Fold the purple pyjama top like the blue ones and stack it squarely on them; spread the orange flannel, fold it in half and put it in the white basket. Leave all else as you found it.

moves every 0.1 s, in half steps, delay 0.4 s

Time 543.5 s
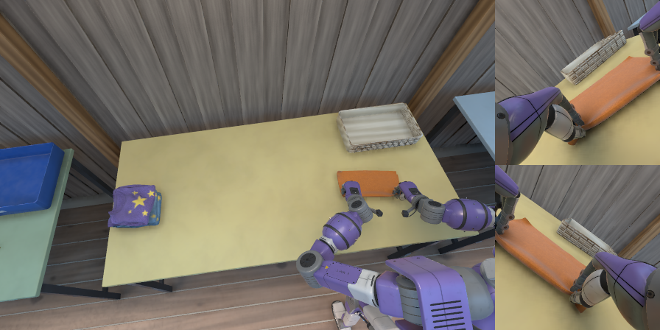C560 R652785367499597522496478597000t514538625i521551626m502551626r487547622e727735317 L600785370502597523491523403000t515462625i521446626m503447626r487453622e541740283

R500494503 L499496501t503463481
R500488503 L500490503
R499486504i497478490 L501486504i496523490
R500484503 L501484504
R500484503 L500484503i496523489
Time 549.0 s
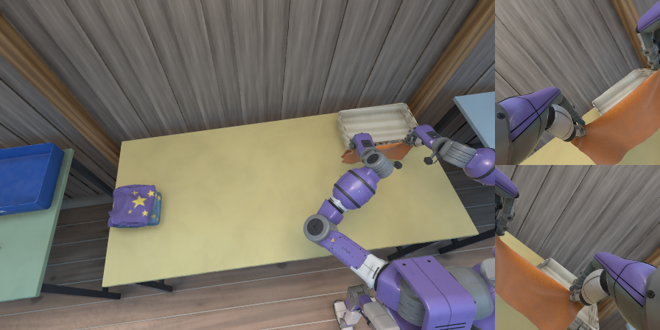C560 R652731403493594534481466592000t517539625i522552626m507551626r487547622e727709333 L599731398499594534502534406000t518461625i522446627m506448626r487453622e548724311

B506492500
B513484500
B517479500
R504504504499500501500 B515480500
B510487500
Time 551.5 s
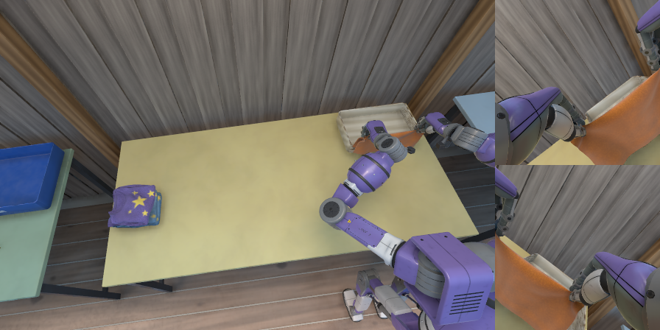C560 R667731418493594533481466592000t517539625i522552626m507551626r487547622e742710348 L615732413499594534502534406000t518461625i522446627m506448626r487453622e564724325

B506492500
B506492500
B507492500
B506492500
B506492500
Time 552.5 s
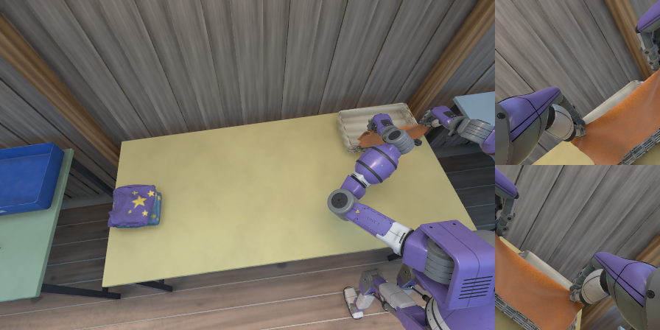C560 R676731426493594533481466592000t517539625i522552626m507551626r487547622e751709356 L623731421499594534502534406000t518461625i522446627m506448626r487453622e572724334

B503496500
B503496500
B502497500
hold
B501499500
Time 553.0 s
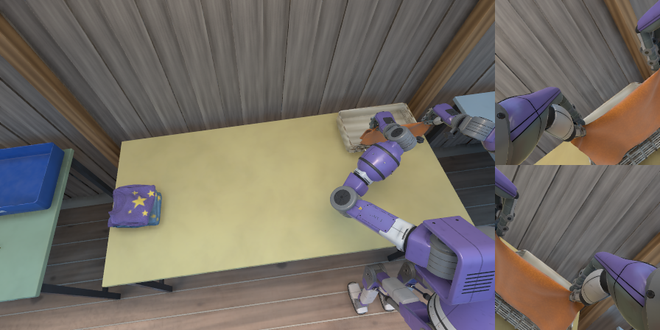C560 R678731429493594533481466592000t517539625i522552626m507551626r487547622e753710358 L626731423499594534502534406000t518461625i522446627m506448626r487453622e574724336

hold
hold
hold
hold
hold
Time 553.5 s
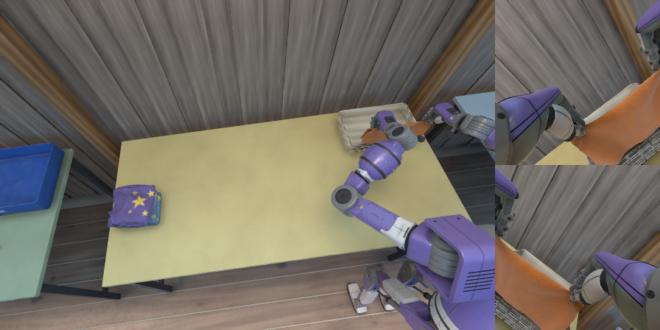C560 R679731430493594533481466592000t517539625i522552626m507551626r487547622e754710359 L627731424499594535502535406000t518461625i522446627m506448626r487453622e576724337

hold
hold
hold
hold
hold
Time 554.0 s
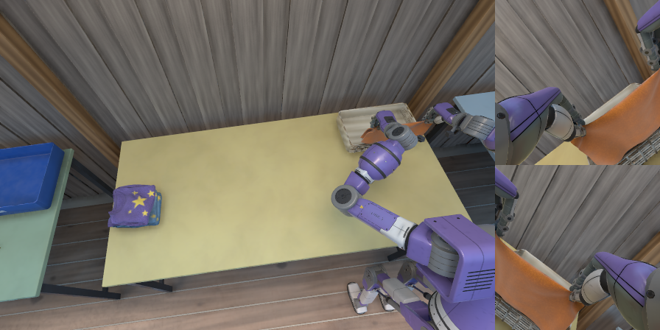C560 R679731430493594533481466592000t517539625i522552626m507551626r487547622e754710359 L627731424499594534502534406000t518461625i522446627m506448626r487453622e576724337

hold
hold
hold
hold
hold
hold
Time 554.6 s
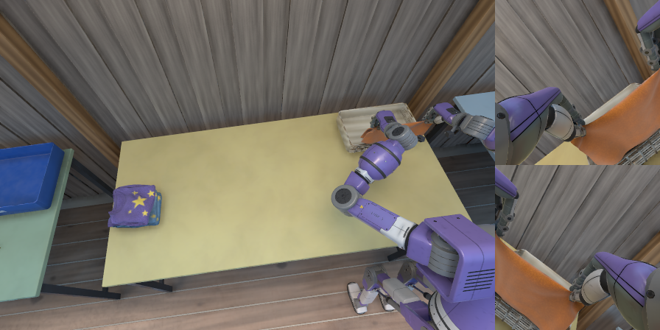C560 R679731430493594533481466592000t517539625i522552626m507551626r487547622e754710359 L627732424499594534502534406000t518461625i522446627m506448626r487453622e576724337

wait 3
R498496510497500500500 L501496510497500500500
R500492520 L500492520
R500490525496500499500 L500492525496500499500
R498492524496500499500 L500492525494500500500
R500492523496500499500 L500490523
R500492523 L500490523497500500500
R500490525497500500500 L501492524496500499500
R500492525496500499500 L500492525494500500500
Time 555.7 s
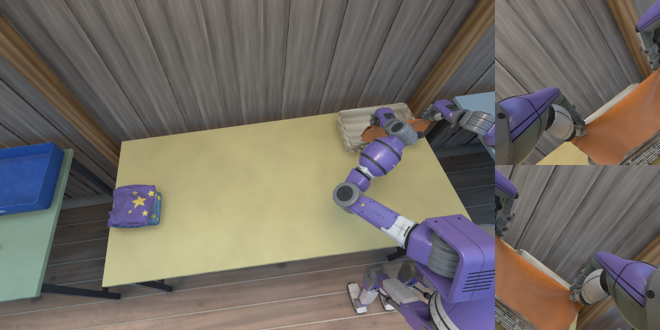C560 R679730433493595531481468593000t517539625i522552626m507551626r487547622e753708361 L627730427499595532502532405000t518461625i522446627m506448626r487453622e578722340

R498492524496500499500 L500490525494500500500
R498492521496500499500 L500492523
R501494513 L501494513
L500498503500500500500
R500498500
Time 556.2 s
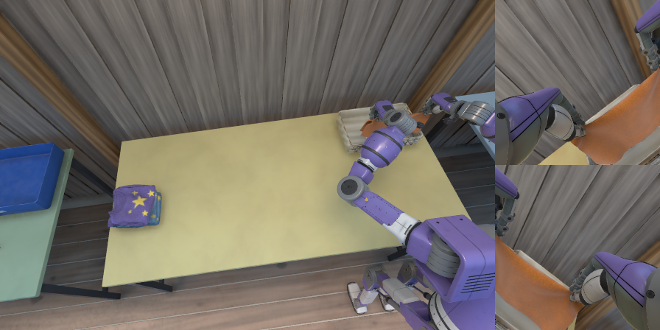C560 R679728440494596527481472594000t517539625i522552626m507551626r487547622e749706364 L627728434499596528502528404000t518461625i522446627m506448626r487453622e582719344

hold
hold
hold
hold
hold
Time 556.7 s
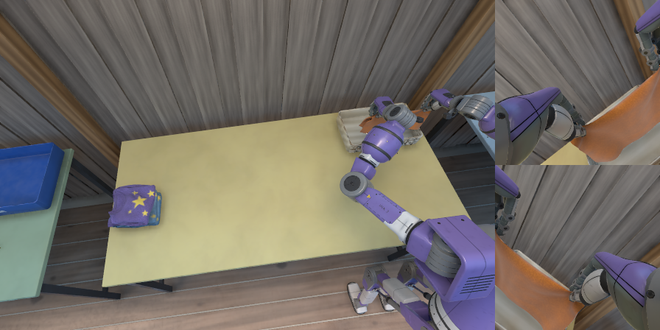C560 R679727442495597525481474595000t517539625i522552626m507551626r487547622e746705365 L627727437500597526502526403000t518461625i522446627m506448626r487453622e583717347

hold
R500506500 L500504500
R500520500e492540500 L499518501497500500500e511530503
R500538500497500500500e483578500 L499538501e523562506
R500554500e477598500 L503554500e525582503
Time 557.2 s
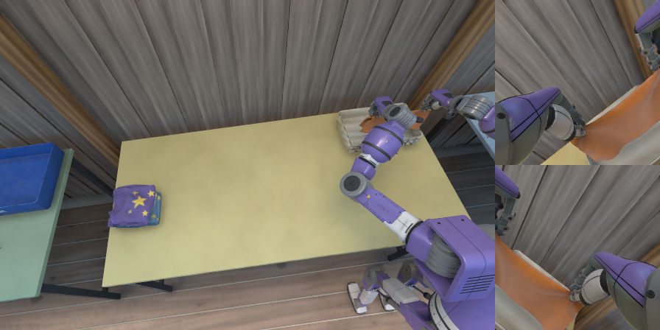C560 R679727442495597526481474595000t517539625i522552626m507551626r487547622e746705365 L627727437500597526502526404000t518461625i522446627m506448626r487453622e583717346

R499554501e477596497 L501552501e524580502
R500548500e480586497 L500548500e521572502
R500540500e483574500 L500540500e517562503
R500538500e483570500 L500538500e515558505
R500538500e479572498 L500538500e520560503
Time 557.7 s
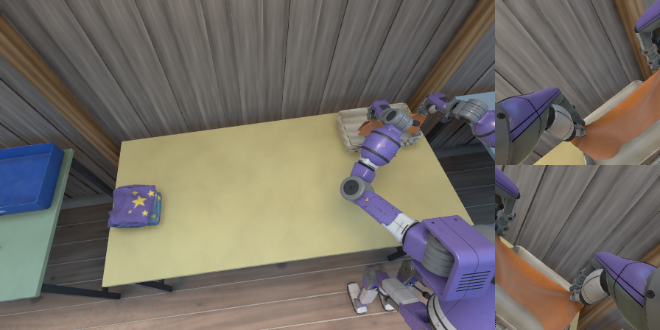C560 R678734442495597524481475595000t517539625i522552626m507551626r487547622e743718365 L627734437500597525502525403000t518461625i522446627m506448626r487453622e587728347

R500532500e476568498 L500532500e521558505
R500516500503500500500e476554501 L500516500501498501500e521544507
R500504500e480534500 L500504500e517524506
L500496500e507506502
hold
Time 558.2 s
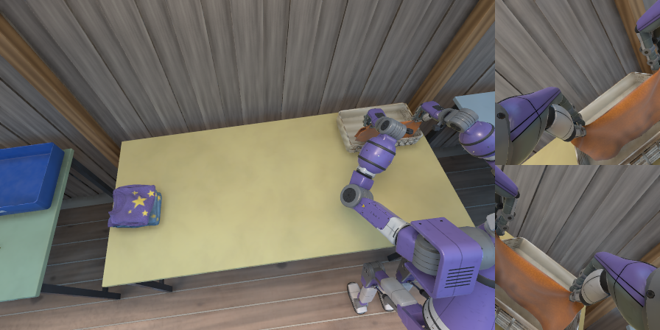C560 R678747442495597524481475595000t517539625i522553626m507551626r487547622e738739364 L627747437500597525502525403000t518461625i522446627m506448626r487453622e592746348

L500504500500500500500
hold
hold
hold
hold
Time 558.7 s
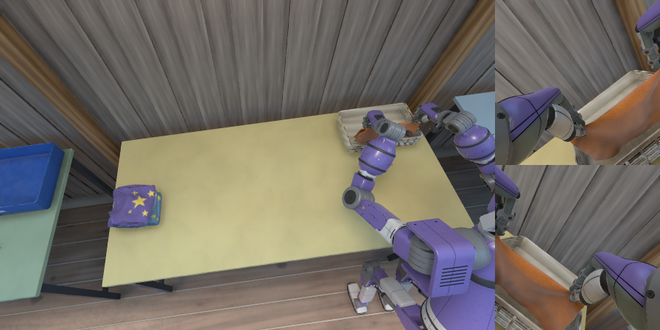C560 R679748443495597525481474595000t517539625i522553626m507551626r487547622e734747365 L627748437499597526503526403000t518461625i522446627m506448626r487453622e595751349

hold
hold
hold
hold
hold
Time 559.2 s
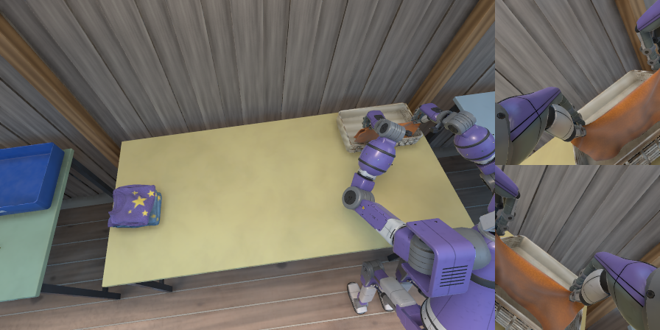C560 R679748443495597525481474595000t517539625i522553626m507551626r487547622e734747364 L627748437499597526502526403000t518461625i522446627m506448626r487453622e595751349

hold
hold
hold
hold
hold
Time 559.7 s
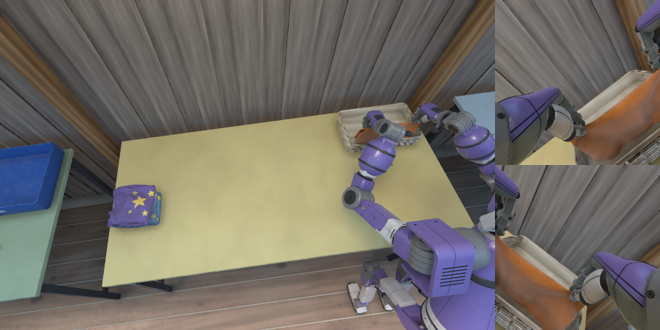C560 R679748443495597525481474595000t517539625i522553626m507551626r487547622e734747364 L627748437499597526502526403000t518461625i522446627m506448626r487453622e595751349

R498508507 L501508507
R498516516 L500514514
R498520518 L498518518501502499500
R498518518 L497518520
R497516520 L497516520
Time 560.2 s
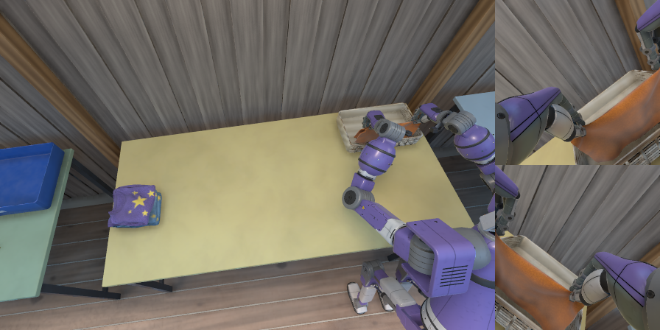C560 R679748443495597525481474595000t517539625i522553626m507551626r487547622e734747364 L627748437499597526503526403000t518461625i522446627m506448626r487453622e595751349

R497514520 L498514521
R497514520 L498514521
R498514521 L498512521
R498514521 L498512521
R498512521 L498514521
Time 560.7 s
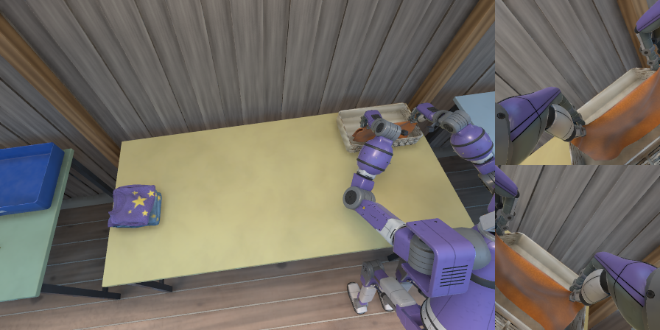C560 R678753447495597525481474595000t517539625i522553626m507551626r487547622e733747365 L626753442500597526502526403000t518461625i522446627m506448626r487453622e596752349

R497514523 L497516523
R497518523503500500500 L497518523
R497520523 L497520523503500500500
R497520523 L498520521
R497518523 L498520521
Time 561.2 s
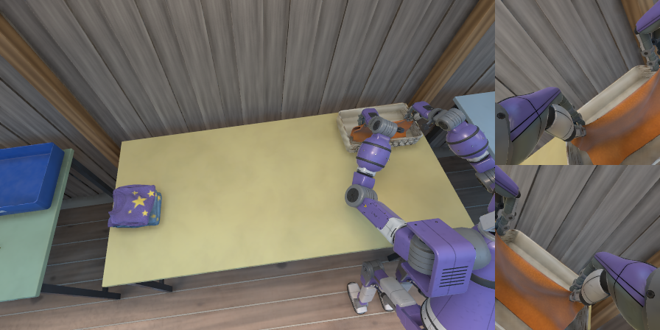C560 R678756453495597525481474595000t517539625i522553626m507551626r487547622e730746366 L626756447500597526502526403000t518461625i522446627m506448626r487453622e598750350

R498520521503500500500 L497520523
R500522520 L497520520503498500500
R497522517 L498520518
R498520516501500501500 L498522516
R498522516 L498522516
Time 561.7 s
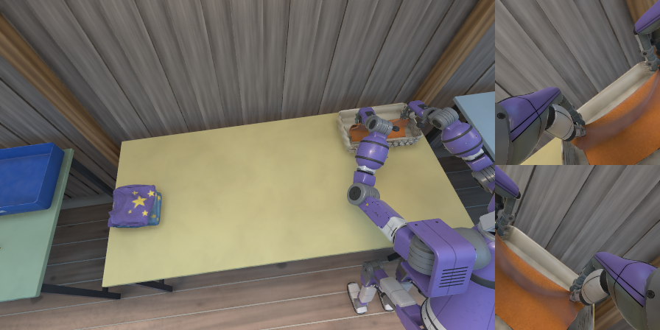C560 R677762459495596526481474595000t517539625i522553626m507551626r487547622e727746367 L625762454500596527502527404000t518461625i522446627m506448626r487453622e601749352

R498522516503500500500 L498520516503500500500
R498522516 L498520516
R498522516 L498520516
R497520517 L500520517
R497520517 L498520518
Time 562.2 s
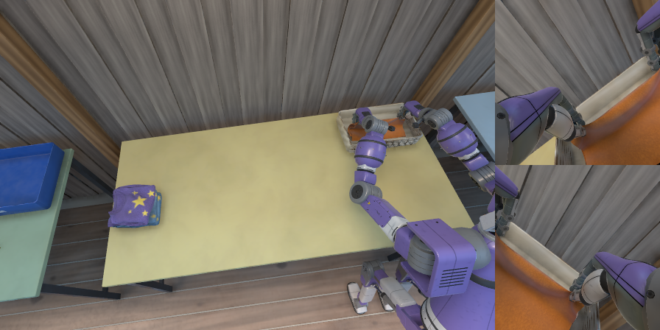C560 R676768465494596528481472594000t517539625i522553626m507551626r487547622e723746367 L624768459500596528502528404000t518461625i522446627m506448626r487453622e603749353

R497518517 L497520517
R498518518 L497520517
R498520518 L498520518
R497520517 L498520518
R498518516 L498518516
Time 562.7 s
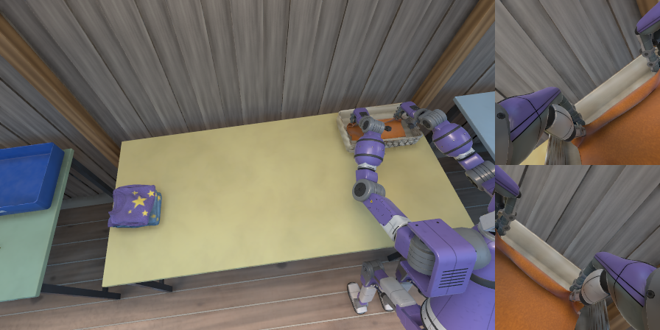C560 R676773469495596528481471594000t517539625i522553626m507551626r487547622e720745368 L624773463500596529502529404000t518461625i522446627m506448626r487453622e606747355

R500516514 L500516514
R500514511 L500514511
R500512511 L498510510
R498510510 L500510508
R499506504 L500508506
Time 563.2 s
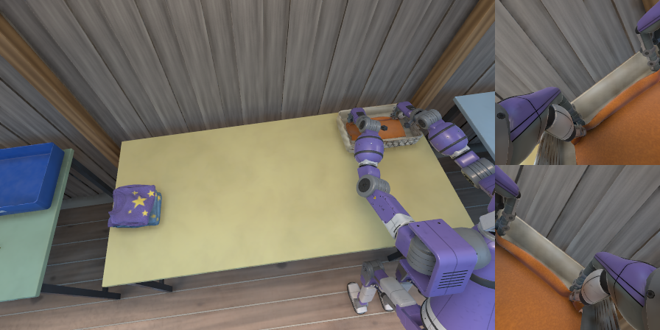C560 R675778474495596528481471594000t517539625i522553626m507551626r487547622e715742370 L623778468500596529502529404000t518461625i522446627m506448626r487453622e609743357

L499502501
hold
hold
hold
hold
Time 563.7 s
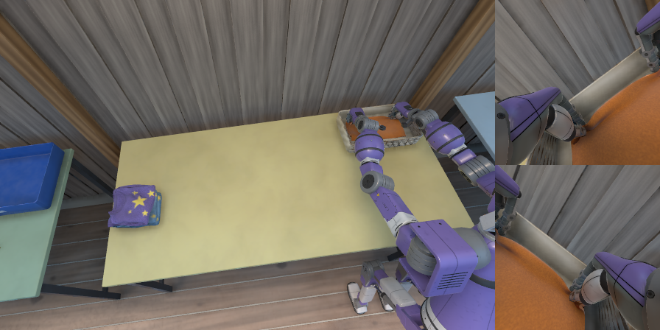C560 R675781476495596528481471594000t517539625i522553626m507551626r487547622e711739371 L623781470500596529502529404000t518461625i522446627m506448626r487453622e612740359

Rt502533484i497480491m498490494r500502500 Lt502467484i497520491m499509495r500498500
R500498500t500514493i498497498m497501497r499511501 L500500500t499486493i498504497m498498498r500493500
Rt499492498i499512499m497515499r499523502 L500498500t498509499i499491499m498490499r499483501
R500498500t499483499i500517500r500517500 Lt498517500i500485500m499485500r500481500
R500496500497500500500t499480500i500518499m499519500r501509499 L500498500t498520500i500483499m500484500r501487500
Rt500486500i500511499m499510500r501506498 L500496500497500500500t499513500i500489499m500488500r501491499
R500496500t500496500i500503499m500505500 L499496499t500504500i500496499m500495500r500494500
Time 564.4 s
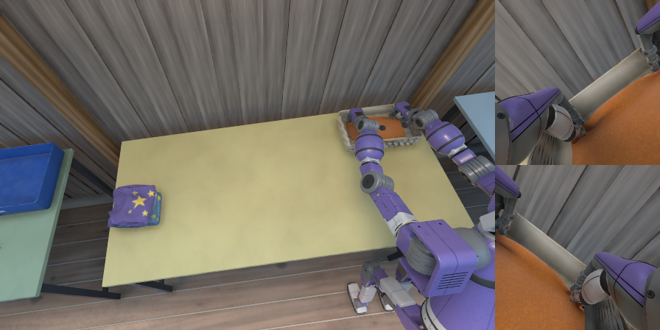C560 R675781476495596528481471594000t516540625i521554627m505553625r487553622e711739371 L623781470500596529502529404000t517460625i521444626m505446625r487449622e612740359

R500498497 L501496499
Rr500502500 Lt500499500i500501500
R501498499499500499500 L500498500t500499500
L499498499
R500496500 L499496499497500500500
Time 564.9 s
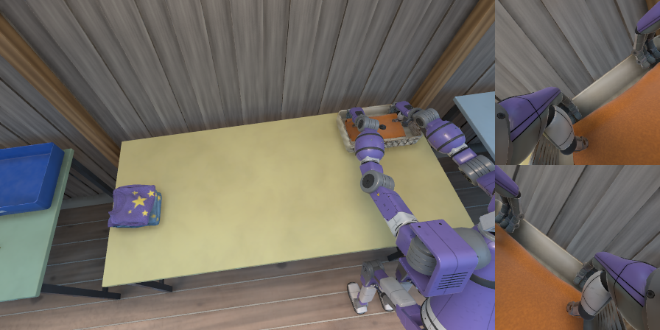C560 R675780476495596527481472594035t515522624i521572625m504572625r488570621e711739371 L623780470500596528502528404035t515479624i521428625m504429625r488430622e612739360

R499498499499500501500
R500496500 L503496500
R501498499499500499500 L501498499
R501498499499500499500
hold
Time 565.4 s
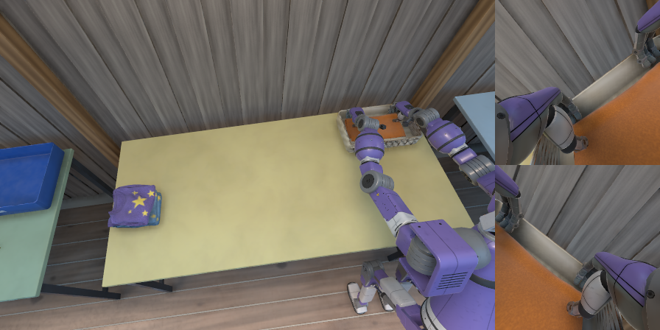C560 R675780475495596527481473594034t515522624i521571625m504571625r488572621e712739371 L623779470500596527502527404034t515478624i521429625m504429625r487428622e612739359

hold
hold
R500488497497500500500 L500486494497500500500
R500474492 L500474492
R500468489497500500500 L502468490497500500500
R502472490 L502470490
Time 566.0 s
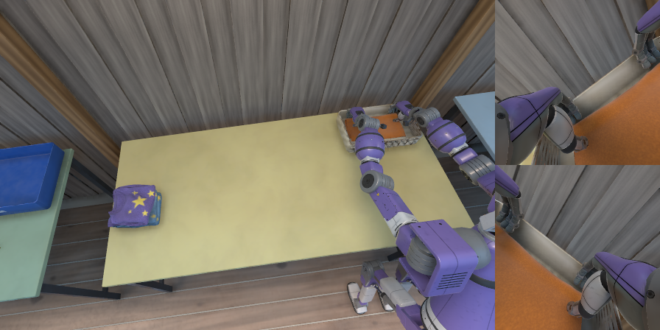C560 R675779475495597526481474595034t515522624i521571625m504571625r488572621e712738371 L623779470500596527502527404034t515478624i521429625m504429625r487428622e612739360

R500468492497500500500 L502468490497502500500
R503470489496500499500 L500472489494502500500
R510468479493496498500 L495470477492504500500
R518470466492492497500 L489470463492508500500
R521472461490490496500e544502497 L488472456490510501500
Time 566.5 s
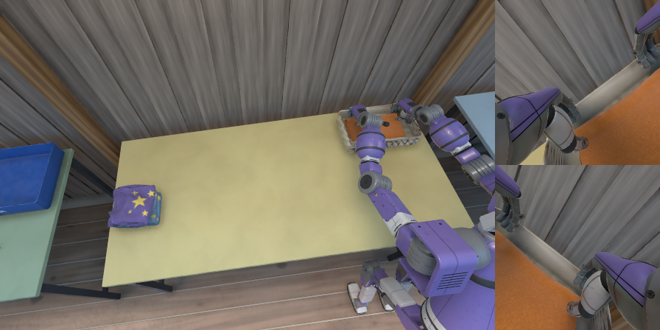C560 R675773473495597524481476595034t515522624i521571625m504571625r488572621e714738371 L624773468500597525502525403034t515478624i521429625m504429625r487428622e610740359

R522472459490490496500 L488472456490510501500
R522472462489490497500 L488472459489510500500
R522472462489488497500 L487472457489510500500
R522470462489488497500 L487470457489510500500e468494492
R523472461489490497500 L487472457487510501500
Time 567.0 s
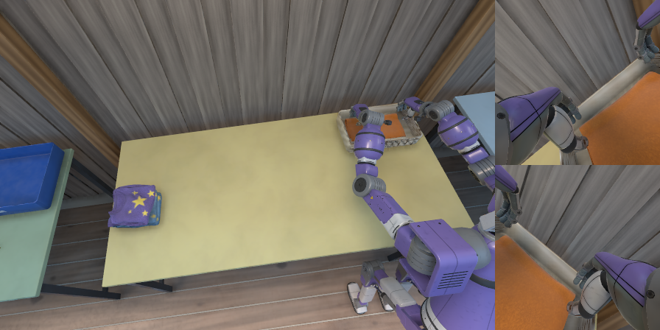C560 R679764465497599517475483595034t515522624i521571625m504571625r488572621e724739370 L621764459500598517496517402034t515478624i521429625m504429625r487428622e602742356

R522472459489490497500 L487470457489512503500
R522472459489490497500 L490470457490512501500
R522472462490490498500 L487472457489510500500
R519472465490490498500 L488474459489508500500
R513484479 L492482474
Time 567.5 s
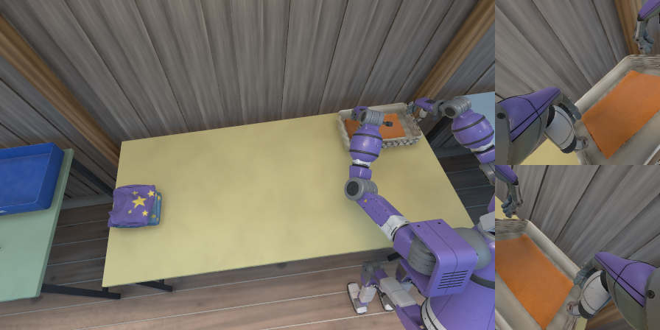C560 R685757455498600509466491594034t515522624i521571625m504571625r488572621e731738370 L618757448501600509488509401034t515478624i521429625m504429625r487428622e596742355

R506494492496498499500 L497492491497502500500
hold
hold
L501502501
R499512501e492518500 L501514501e504514501
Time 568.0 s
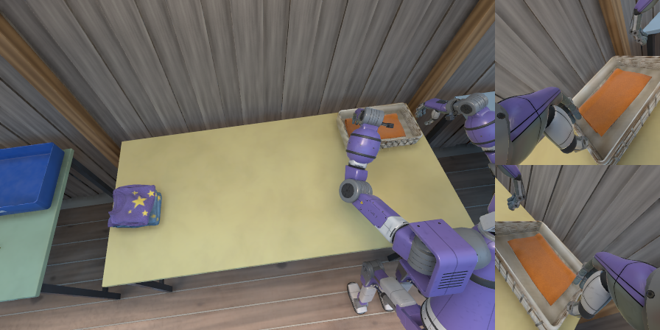C560 R690750446500600501459499591034t515522624i521571625m504571625r488572621e737737369 L615751437500600501480501402034t515478624i521429625m504429625r487428622e590741353

R499530501e484542501 L500532500e508534503
R500542500e483556500 L500542500e510548504
R500538500e483554503 L500536500e508546506
R501524501e486542503 L500524500e508536506
Re487522501 Le507516504
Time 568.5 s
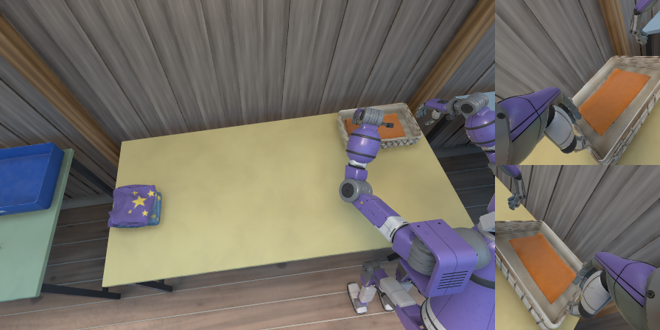C560 R690751445500600500459500591034t515522624i521571625m504571625r488572621e736738369 L615752437500600500480500402034t515478624i521429625m504429625r487428622e591741353

R500498500
L500498500
hold
hold
R491508517507504502500 L505508520507496499500
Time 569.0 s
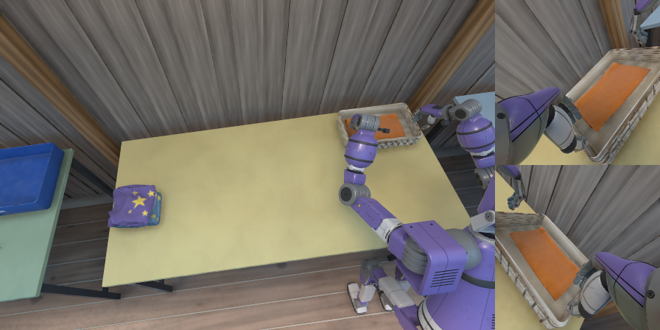C560 R690759446500600500459500591034t515522624i521571625m504571625r488572621e732750369 L615760437500600500480500402034t515478624i521429625m504429625r487428622e593752354

R482514534514508506500 L512512538513492499500
R477516539517510506500 L515516547516490499500
R478514541517512506500 L513514546518490499500
R478514541517510506500 L512516544518490499500
R478516541517510506500 L512516544518490499500
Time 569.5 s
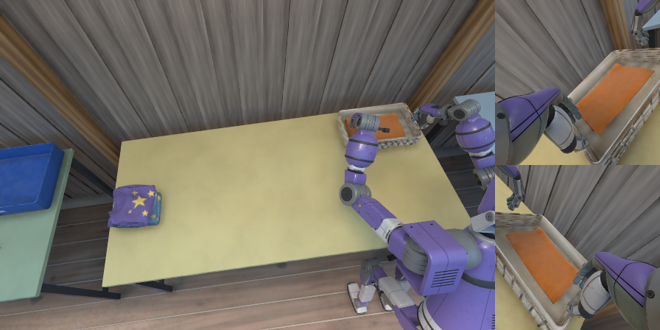C560 R688761449498600505461495592034t515522624i521571625m504571625r488572621e730750369 L616761441501600505482505402034t515478624i521429625m504429625r487428622e595752354

R478516541518510505500 L513516546518490499500e514502503
R477516539518510505500 L515516547518490499500e507496504
R477514539517510506500 L512516547518490499500
R477516539517510506500 L513516546518490499500
R478516541518510505500 L513514546517490497500
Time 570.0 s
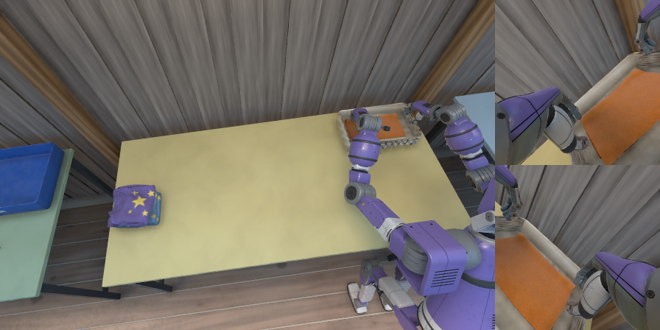C560 R682764460495598518470481593034t515522624i521571625m504571625r488572621e726752369 L620764453501598519491519402034t515478624i521429625m504429625r487428622e599753355

R481518538515510505500 L512516544517490497500
R487516524513506504500 L508518528513494499500
R496518510508502503500 L503520511508498500500
R500522503506500500500 L500520503507500502500
R500522503506500500500 L497522503506500500500
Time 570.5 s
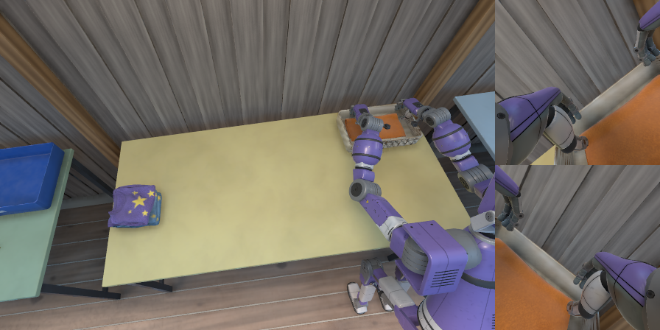C560 R676768471493594534480466592034t515522624i521571625m504571625r488572621e719753369 L623768466500594534500534406034t515478624i521429625m504429625r487428622e604752357

R500522503504500501500 L499522504506500500500
R499522501504500501500 L499522504
R499522501504500501500 L500522503506500500500
R501520501504500501500 L500520503
R501516501 L499516501
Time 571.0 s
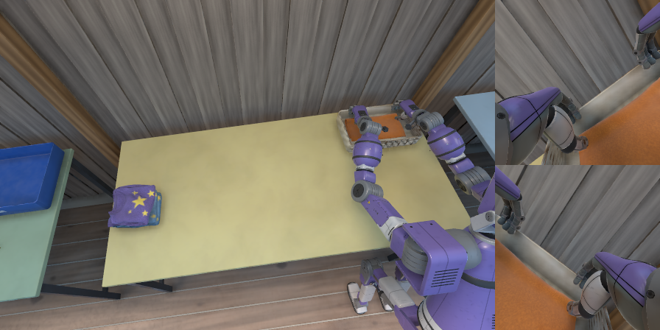C560 R675773474492591540482459589034t515522624i521571625m504571625r488572621e716756368 L624774469499591540502540409034t515478624i521429625m504429625r487428622e607754357

R501512501 L500510500
R500508500 L500508500
R500508500 L500508500
R500508500 L500508500
R500508500 L500510500
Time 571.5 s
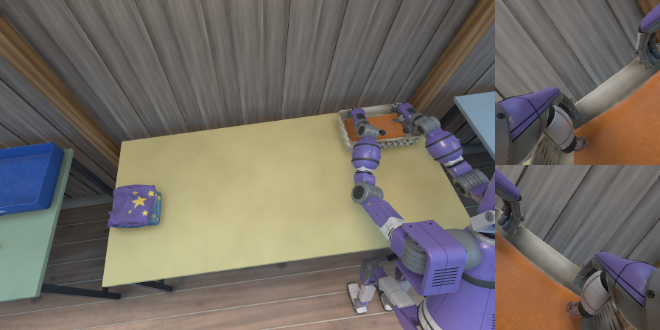C560 R675779475491590543482456588034t515522624i521571625m504571625r488572621e716758366 L624779470499590543502543410034t515478624i521429625m504429625r487428622e607757355

R500506500
hold
hold
L500502500
R500502500
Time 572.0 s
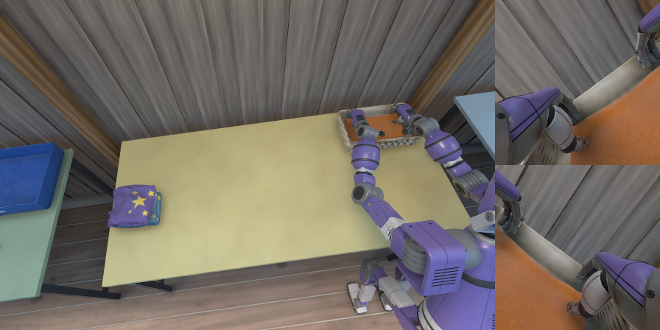C560 R675781475491590543482456588034t515523624i521571625m504571625r488572621e716759366 L624781470499590543502543410034t515477624i521429625m504429625r487428622e608757355

R500504500 L500504500
hold
L500504500
Rt500500501
hold
Rt500499501
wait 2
R500504500 L500502500t500502500
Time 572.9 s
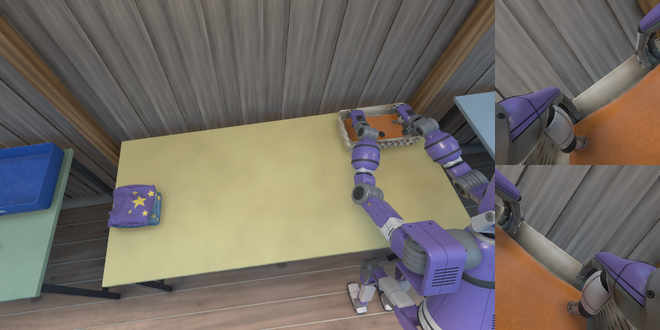C560 R675781475491590543482456588033t515523624i521571625m504571625r488572621e716759366 L624781470499590543502543410033t515477624i521429625m504429625r487428622e608757355

R500504497t500498500 L500502497
R501502496499500499500 L500502494
R501502496 L502502493497498500500
R501502496t500496500 L502502493
R500502494497500500500 L502502493497500500500t500504500
Rt500496500 L500502494t500504501
R500502497t500496500 L500502494
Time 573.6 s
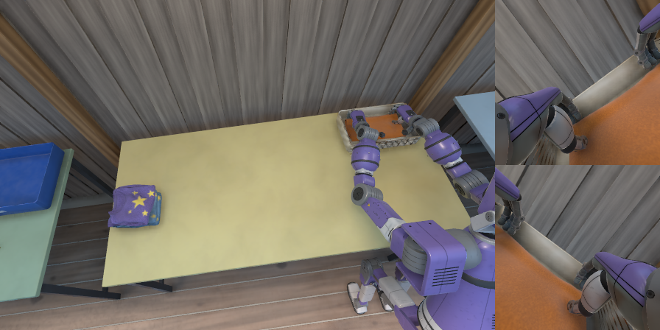C560 R675781474492590542482457588032t515525625i521571625m504571625r488572621e716759365 L624781469499590543502543410032t515476624i521429625m504429625r487428622e607758354

R500502494499500499500t500496500 L500502494
L500502494497500500500
R500502497
R500502500499500501500 Lt500505500
R500502500
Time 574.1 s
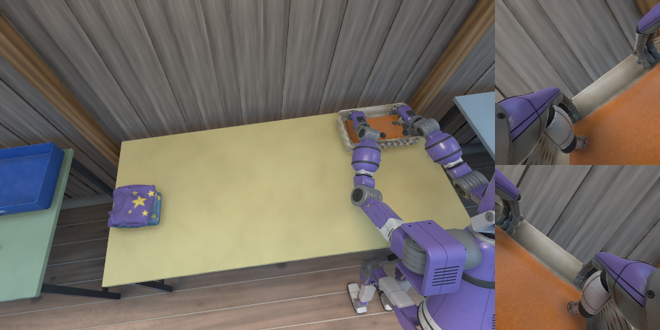C560 R676781472492591541482458589033t515523624i521571625m504571625r488572621e717760365 L624781467499591542502542409033t515476624i521429625m504429625r487428622e607760353

Rt500496501
Lt500505501
L501502499t500499500r500505500
R500504500499500499500 L501504499499500499500t500494500i500503500m500502500
L500504497497500500500t501493499i500504500
R500506500497500500500 Lr500502500
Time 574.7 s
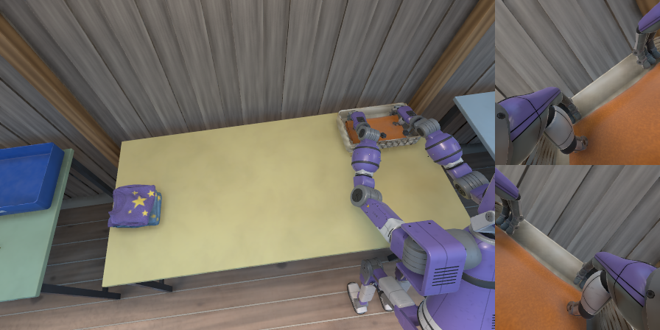C560 R676781472492591540482459589034t515523624i521571625m504571625r488572621e717760365 L624781467499591540502540409033t515477624i521429625m504429625r487428622e607759353

R500506500496500499500t500496501 L501502499497500500500t500498500m500502500r500503500
R500504497496500499500 L501504496496500499500m500502500
R500504497496500499500 L500502494494500500500t500502501r500503500
R501504499494500500500 L500500494
R501504499494500500500 L502500493496500501500m500501500r500502500
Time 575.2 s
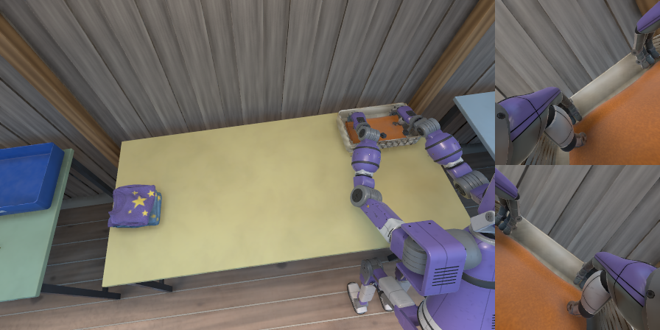C560 R676781472492592539482461590033t515523624i521571625m504571625r488572621e717760365 L624782466499592539502539408024t516471623i521433625m504431625r487434622e607760353

R500504497496500499500t501494501 L502502493494500500500
R500504497496500499500 L500502494
R500504497496500499500t500493501 L500502494496500499500
R501506499496500499500 L502502493494500500500
R501506499496500499500 L501502496494500500500
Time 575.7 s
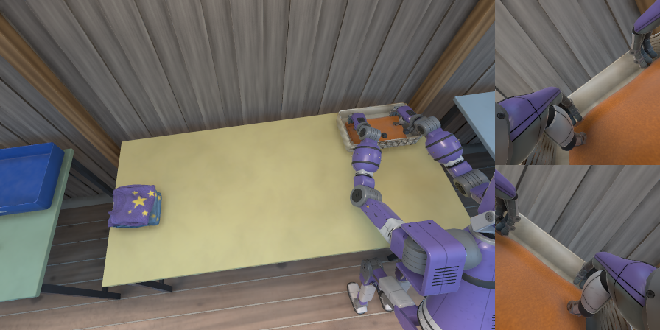C560 R676782471493594535482465592032t515524624i521571625m504571625r488572621e716758366 L624782464499594535502535406022t515470624i521433625m504433625r487437622e606759353

L500502497
hold
hold
hold
R500506503493500498500t500493500 L500502503494500500500t500503500
